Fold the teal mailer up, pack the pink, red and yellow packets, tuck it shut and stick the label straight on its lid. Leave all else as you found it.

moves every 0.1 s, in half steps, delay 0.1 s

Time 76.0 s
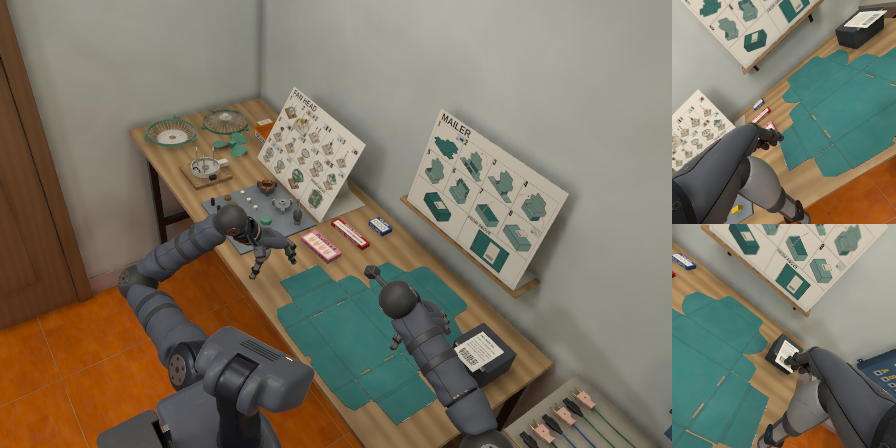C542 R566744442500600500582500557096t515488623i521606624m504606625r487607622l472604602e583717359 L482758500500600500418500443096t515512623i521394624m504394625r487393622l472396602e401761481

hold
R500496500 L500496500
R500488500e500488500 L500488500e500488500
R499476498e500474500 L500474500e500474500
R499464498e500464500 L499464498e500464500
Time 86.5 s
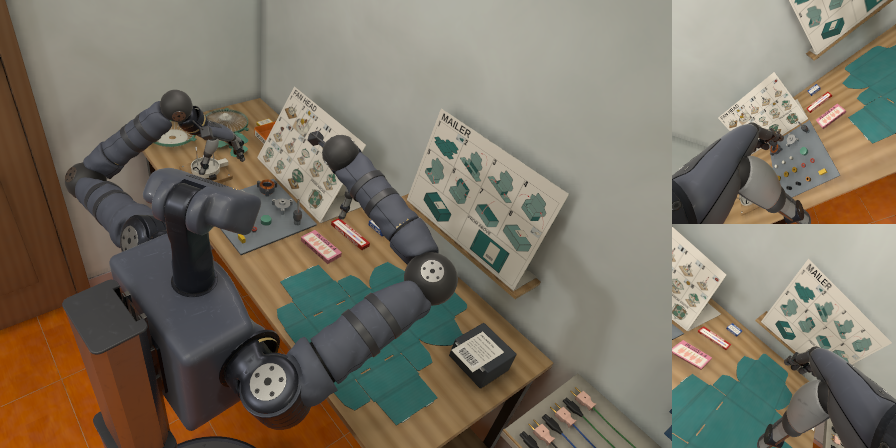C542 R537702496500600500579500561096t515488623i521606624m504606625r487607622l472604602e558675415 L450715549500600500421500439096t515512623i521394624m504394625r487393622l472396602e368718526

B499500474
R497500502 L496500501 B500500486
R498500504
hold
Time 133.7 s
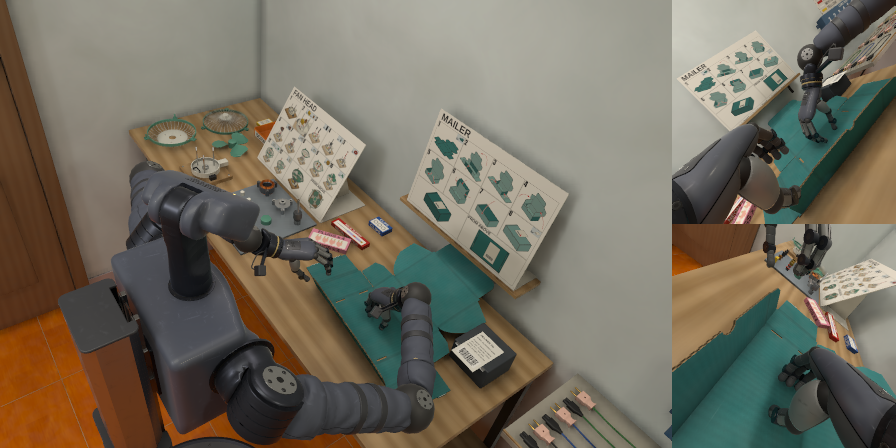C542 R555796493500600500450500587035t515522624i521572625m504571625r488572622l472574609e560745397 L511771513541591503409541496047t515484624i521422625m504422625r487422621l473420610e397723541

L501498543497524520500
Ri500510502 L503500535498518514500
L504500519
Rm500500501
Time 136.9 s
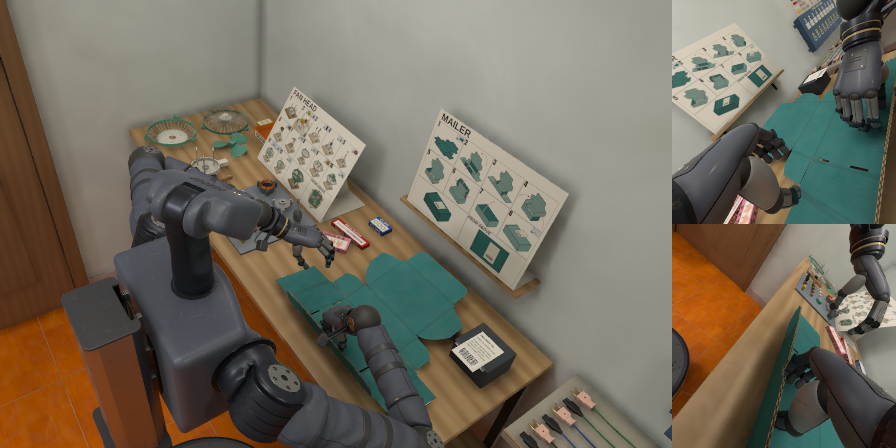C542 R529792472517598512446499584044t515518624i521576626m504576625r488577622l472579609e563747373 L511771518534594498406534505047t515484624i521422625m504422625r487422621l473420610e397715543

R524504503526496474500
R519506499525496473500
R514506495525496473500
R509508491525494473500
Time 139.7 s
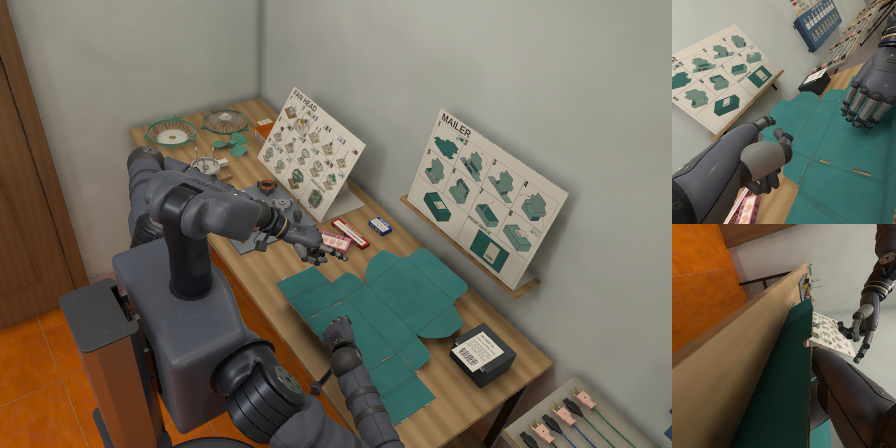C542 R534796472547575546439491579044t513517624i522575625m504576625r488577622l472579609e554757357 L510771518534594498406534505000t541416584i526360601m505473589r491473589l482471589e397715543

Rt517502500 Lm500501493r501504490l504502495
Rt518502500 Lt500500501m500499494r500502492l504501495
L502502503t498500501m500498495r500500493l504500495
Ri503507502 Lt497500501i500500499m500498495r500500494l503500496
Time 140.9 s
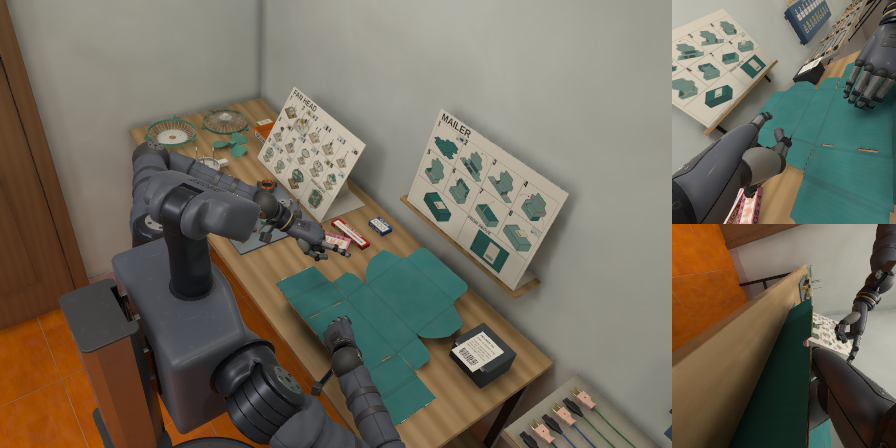C542 R535796472547575546438491578044t514518624i521576625m504576625r488577622l472579609e555756357 L511778534522597497404522515000t539416586i527357596m505466570r491471567l482473574e402712545

Rt521502499 L510542584502516520500m500497496r500497496l502499495
L512544590504516519500m500497497r499497496l501499496
L513544591505516521500m500496497r499497496l501499496
L518544588505516521500m500497497r499497497l501499496
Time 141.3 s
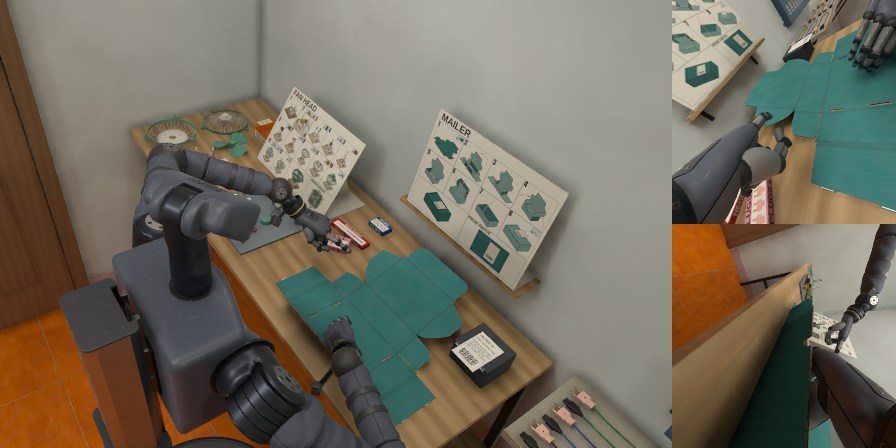C542 R535796472547575546438492578044t514518624i521576625m504576625r488577622l472579609e555756357 L512786550509600498404509526000t539416586i527357596m505462566r491467563l482472569e413715547

Ri502508501 L542542573504516517500r499496497l501498496
L569542559504514512500r499496497l501498496
L583540549505512511500l500498496
L583538545505512511500r500499499l500498496e633526477
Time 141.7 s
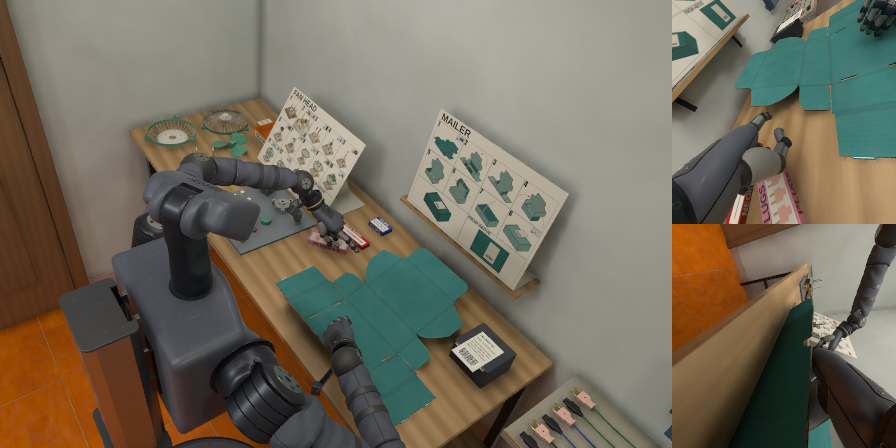C542 R535796472547575546438492578044t514518624i521576625m504576625r488577622l472579609e555756357 L524794563499600500407499536000t539416586i527357596m505460564r490462559l482470564e435722546

L571524521503510508500l500498496
L557508494502506503500l500498496
Rt520502500i501507501 L548500478503504500500l500498497
L546496475502504499500l500497497
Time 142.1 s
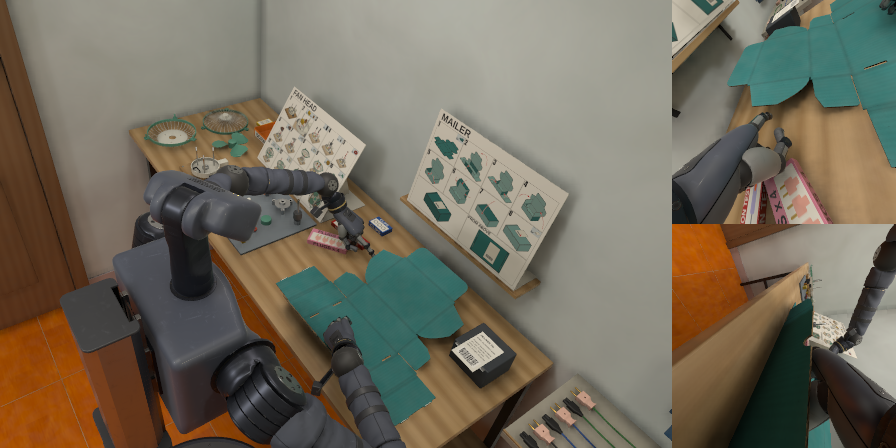C542 R535796472547575546438492578044t514518624i521577625m504576625r488577622l472579609e555756358 L537797562495600501409495542000t539416586i527357596m505460564r490462558l481467559e452725541

L527476479502508499500l500497497
Rt520501500 L503448483499514498500i501500500l500497497
L487436485499518498500l499497497
L486440480499522498500i501500501e475464513
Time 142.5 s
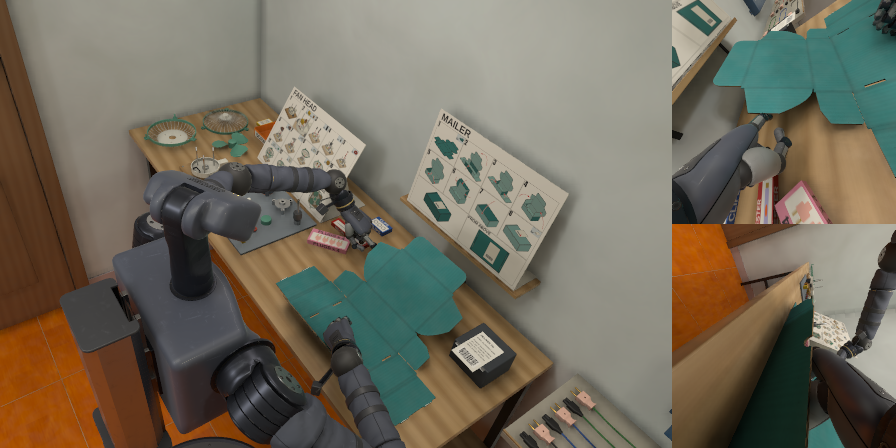C542 R534796472548575545439492578044t513518624i520577626m504576625r488577622l472579609e555756358 L538787558497600502414496550000t539416586i527358598m505460564r490462558l479464556e451720542

Ri502506500 L486450476497528500500i501500501
L486458473498532501500i501499499
Ri503505500 L485470462500532503500i502498497
Rt520501499 L486480452502532503500i502495493
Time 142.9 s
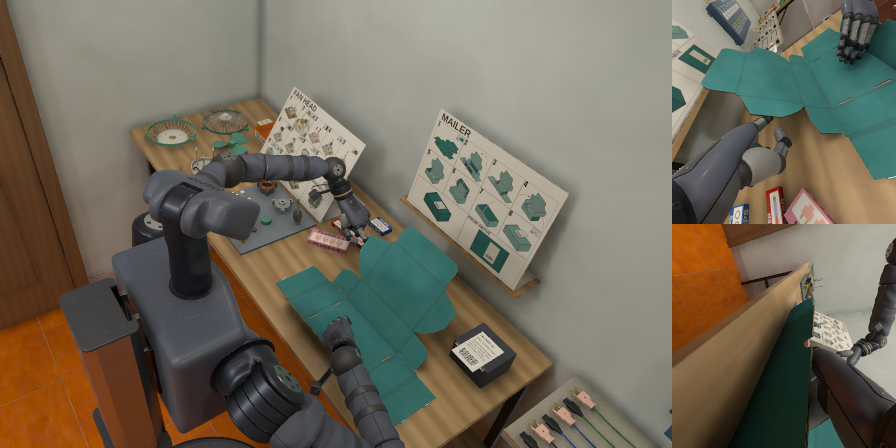C542 R534796472548575545439493579045t513518624i521578625m504576625r488577622l472579609e555756358 L534776550498600503428496570000t539416586i527357598m505460564r490462558l479463555e447715544

L484488445503532505500i502496493
L480498441503530505500i501496493
Ri503504501 L478512437505524507500i500499498e483490504
Ri503503501e500502500 L476524438506518505500i499501503e486492505
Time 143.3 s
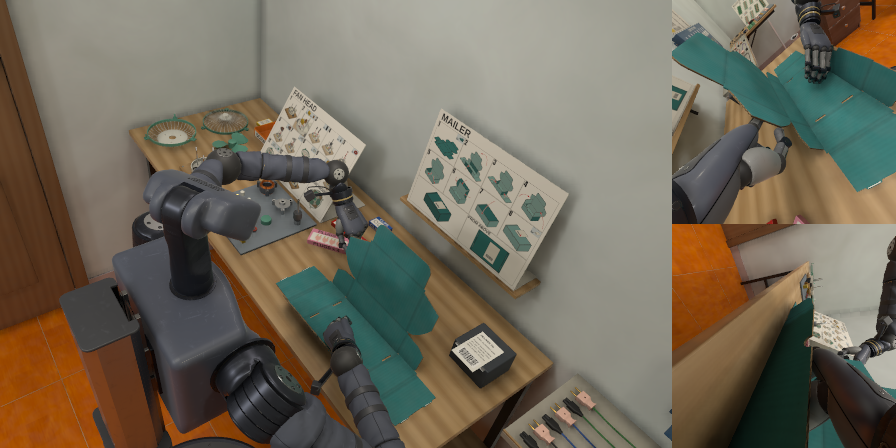C542 R534796472548575545439492579045t513517624i521577625m504576625r488577622l472579609e555757358 L528776537495600508444491582000t540418587i527353591m505460564r490462558l479462555e445713545

L486520456502510503500t496501499i500504507
Rt520502500 Lt497502500i501505507
Ri502503501 L504506495t498503500i503509510
L504504499t498501498i504508508
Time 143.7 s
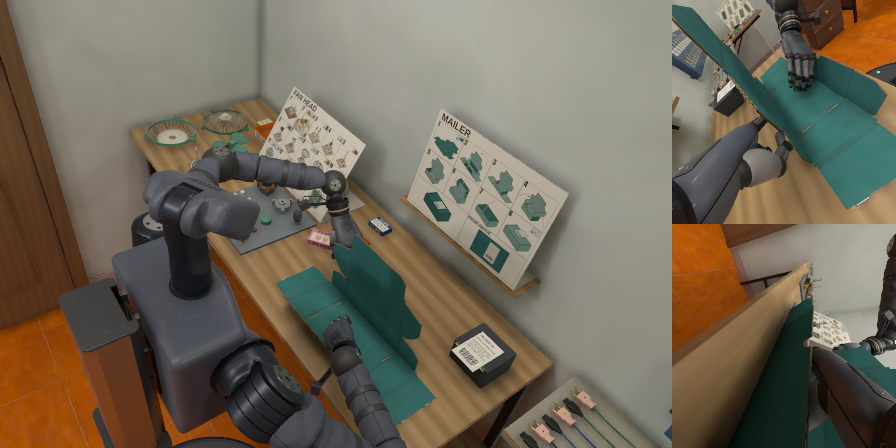C542 R534796472548575545439492579045t514517624i521577626m504576625r488577622l472579609e555756358 L527778533495600508446490584000t537422590i525359600m505460564r490462558l479462555e443713546

Lt497499496i506506505
Rt519502500 Lt496495493i506501500
hold
Rt519503500
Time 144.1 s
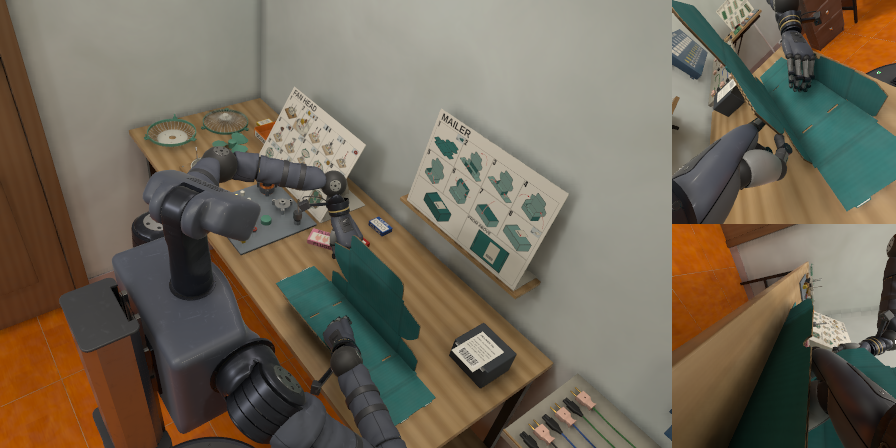C542 R534796472548575545439492579045t514517624i521577626m504576625r488577622l472579609e555756358 L527778533495600508446490583000t534421589i528360601m505460564r490462558l479462555e443713546

Ri502502501 Lt503494496i499495495l499500500
Lt500492491i497493492
Ri502502500 L497510492501502502500t497490485i496492491
L480524472505502504500t494491487i498493491
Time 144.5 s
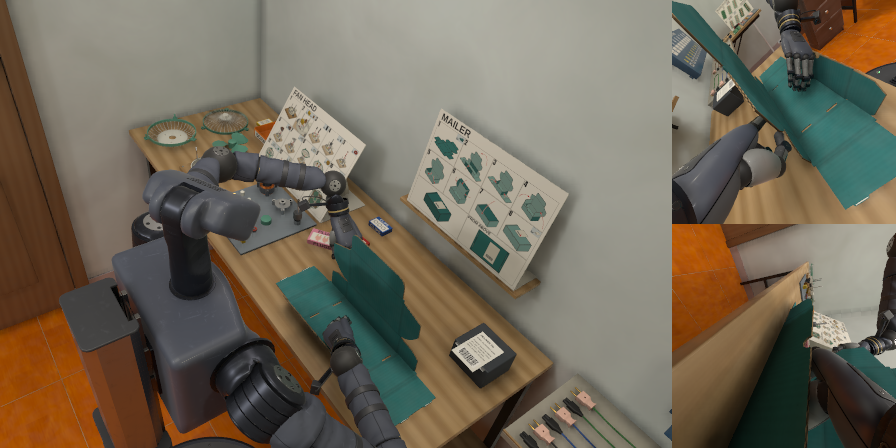C542 R534796472548575545439492579045t514517625i521576626m504576625r488577622l472579609e555756358 L525780532494599509446489584000t534417586i522353592m505460564r490462558l478463555e442713546

L466536455506500505500t494493489i502496495
L459542453506500505500t495496491i509502503
Rt518504499 L466536463506500505500
L483522483505500504500t507504507i505505507e494494502
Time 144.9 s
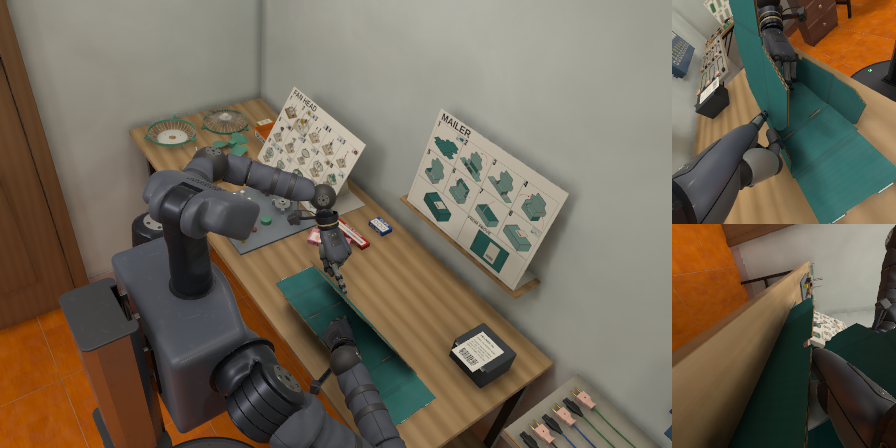C542 R534796472548575545439492579045t513518624i521578625m504576625r488577622l472579609e555756358 L517786524491599514447484583000t528413577i527352592m505460564r490462558l478463555e436715547

L510502508500500500500t507504510i502504505
L530488525497502500500t507504508
L525490522t504501502i501503503
Ri502500500 L511500509500500500500i500503503
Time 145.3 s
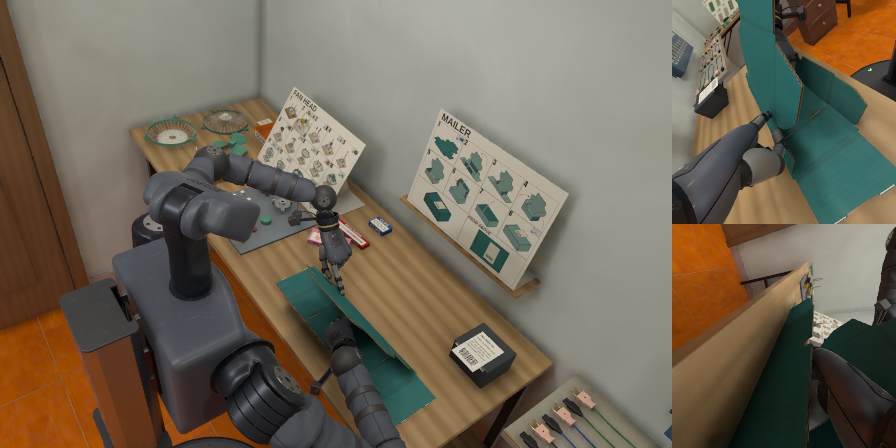C542 R534796472548575545439492579045t513518624i521577625m504576625r488577622l472579609e555756358 L520784526492599512447485583000t536417586i528355595m505460564r490462558l478463555e439714546

L503504505t502500500i499504504
R502502503500500500500 L502502503500500500500i498505505
Ri502499501 Lt501500500i498505505
Lt501500500i499503504
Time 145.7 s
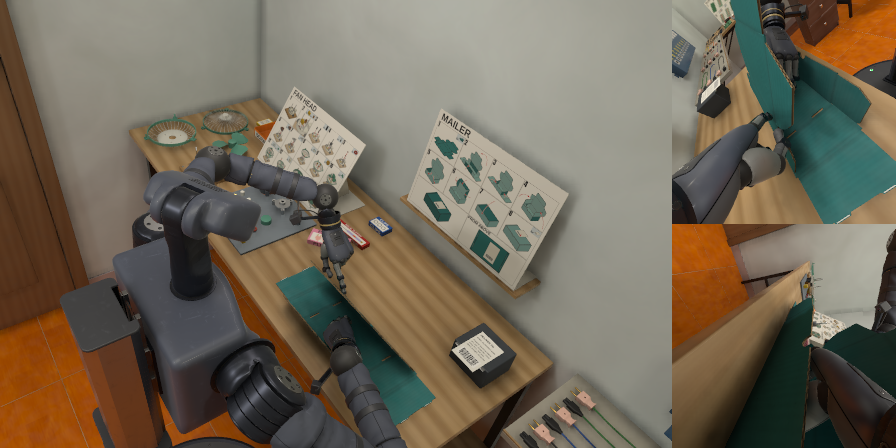C542 R535795472549574545439493579045t521518624i523578626m504576625r488577622l472579609e555756358 L521784527492599512446486583000t538417586i525359599m505460564r490462558l478463555e438714546

Rt509503499i499499500 Li501500501
Rt508502499i498499499 Li503499500
Rt507502500 Li505496496
R499518498499500506500t506502500i499500500 L516498513497500500500i507495493
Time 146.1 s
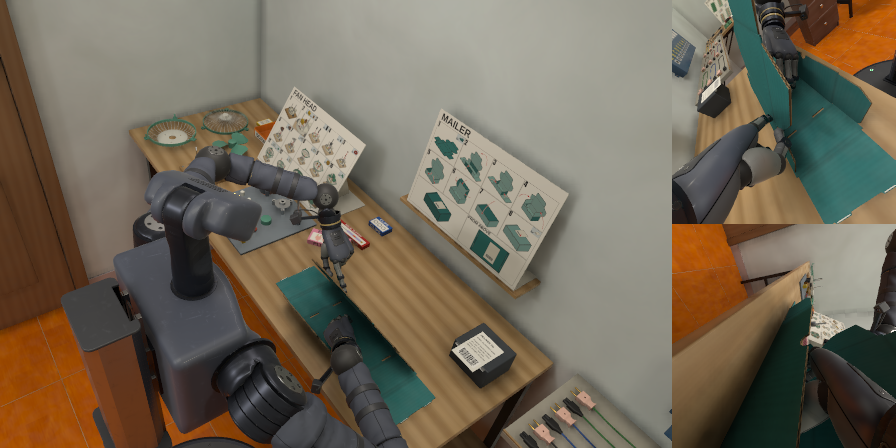C542 R535795472549575545439493579044t520518624i521576625m504576625r488577622l472579609e556756358 L521784527492599512446486583000t539417586i526357598m505460564r490462558l478463555e438714546

R499526496497500507500t505502500 L540488533496502498500i508494492
R503536493496500508500t505502500 L556488549496500498500i506496493
R504542495497498510500 L558500555496496498500i502496493
R507542495 L541520562500488500500i497495493
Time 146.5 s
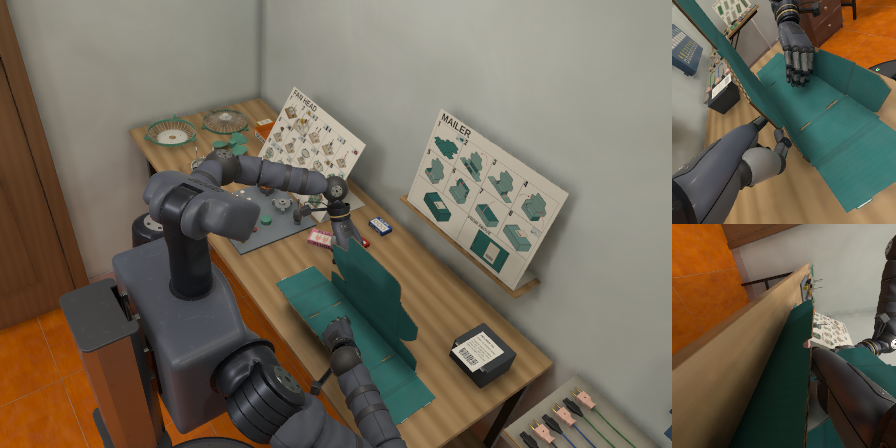C542 R534797471546576546438491578043t512519624i519577625m504576625r488577622l472579609e556755358 L531782537494599509444489582000t539417586i532354593m505460564r490462558l478463555e447716544

R508540497496500508500t512500501 L515540573505478504500i495498497e520508493
L485548576509474506500i496501501
L463546572509472506500i498505506
Rt515498502i502499500 L449548536505474504500i499505506
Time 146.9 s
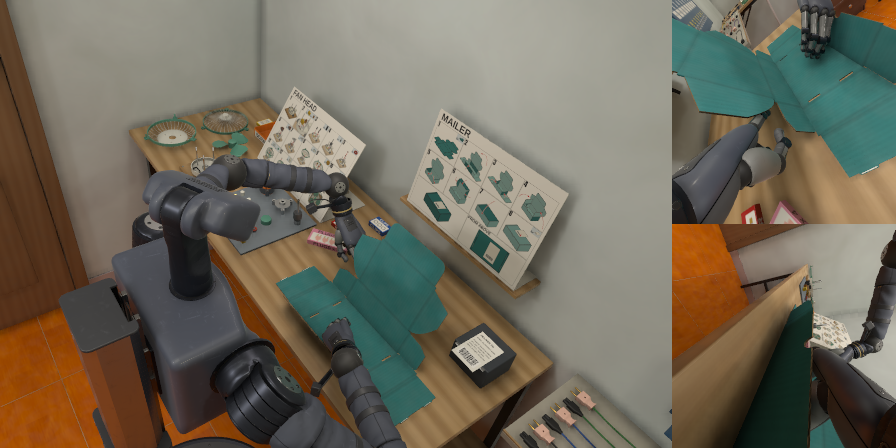C542 R534797471546576545438491578043t511520623i519577625m504576625r488577622l472579609e555755357 L528790550488599512431483571000t539417586i528354593m505460564r490462558l478463555e447718544

Ri503498500 L445550485501480502500i499503504
L460538467500488500500
Rt516498501 L485518482
Ri503499500 Li501500501
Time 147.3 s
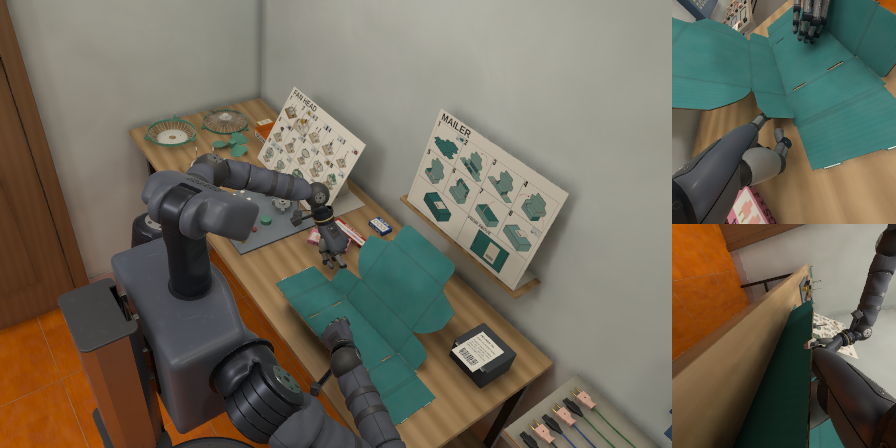C542 R533797471546576545438491578043t511519624i520576625m504576625r488577622l472579609e555755357 L518797546487599511424483563000t539417586i526356596m505460564r490462558l478463555e436720546

Rt517498500i504499500
Li502501501
hold
Rt517498501 Li502497496
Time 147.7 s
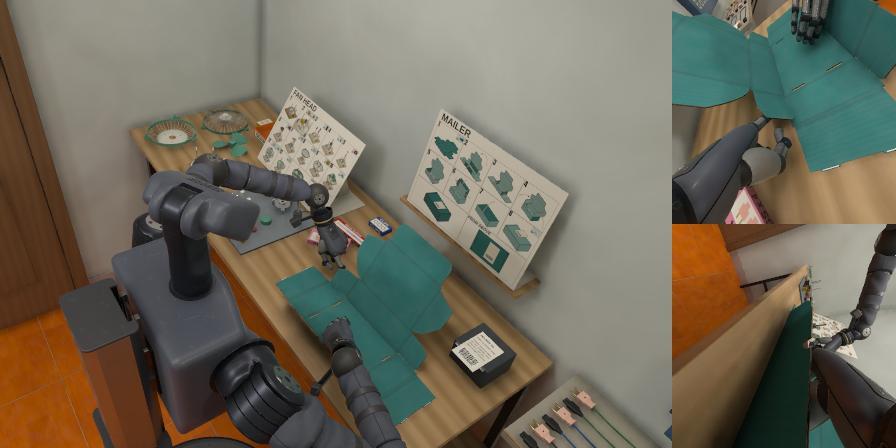C542 R533796471546576546438491578043t512518624i521576625m504576625r488577622l472579609e555755357 L519797546487598511425483563000t539417586i528357598m505460564r490462558l478463555e436720546

Rt517498501 L505506504i501497495
Li500496494
Ri503499501 Li499497495
Rt517497501 Li498500499
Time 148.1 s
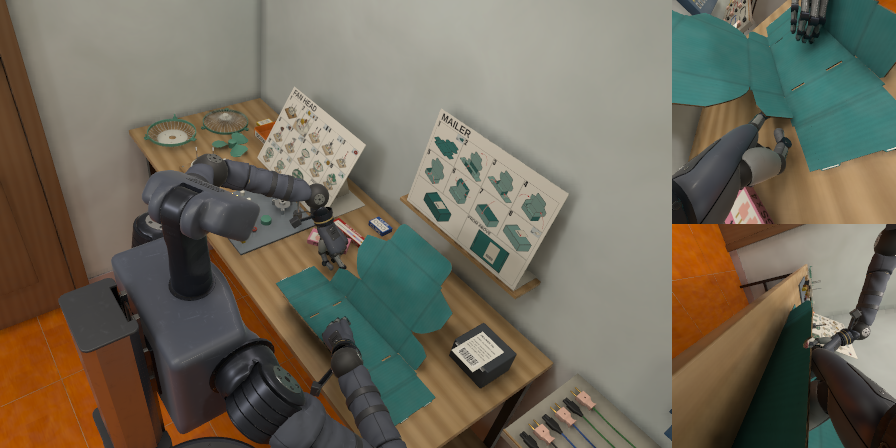C542 R534796471546576546438491578043t512518624i521576625m504576625r488577622l472579609e555755357 L519798546487598511425483564000t539417586i527353592m505460564r490462558l478463555e437720546

Rt518497501 Li498504505
L500502500500498500500i498507509e497490502
L476500490500492500500i500505507
L453498479498486501500i502505507
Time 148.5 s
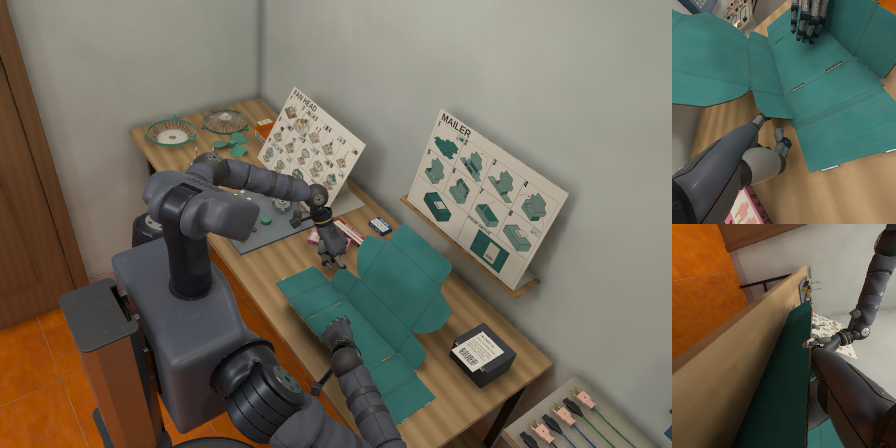C542 R534796471546576546438490578043t513518624i521576626m504576625r488577622l472579609e555755357 L516797545487598511423483561000t539417586i525359599m505460564r490462558l478463555e434718547

L450490467498480501500i504504505
L458482458500478500500i505500501
Ri503500500 L469482449500478500500i505496494
L479484442498478501500i503495494
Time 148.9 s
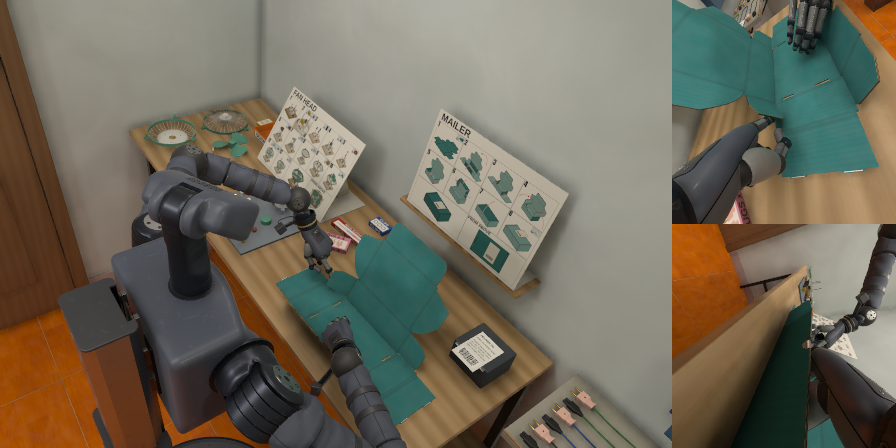C542 R533796471546576546438491578043t513518624i521575626m504576625r488577622l472579609e556755357 L506794536485599509414483548000t539417586i529360602m505460564r490462558l478463555e421714547

Rt518497500 L488490438498478501500i500495494e483484500
Ri503500500 L497496436498478501500i497495493e496486501
L506500435498476501500i495495493
L517504437498478501500i496495493
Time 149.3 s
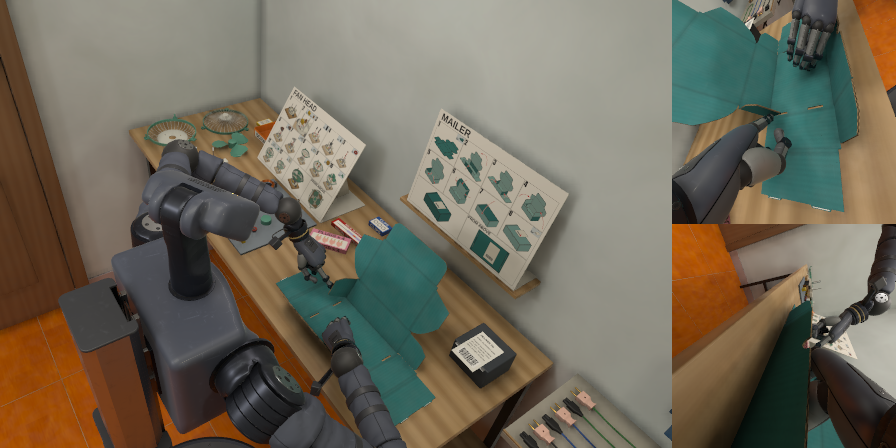C542 R534796471546576546438491578044t513518624i521576625m504576625r488577622l472579609e556755357 L504792520484599506406483530000t539417586i524357598m505460564r490462558l478463555e419712547

L530514442498482501500
L545520453500488500500i504495493
Ri502501500 L556526473500494500500i508496494
L558528489i512496494
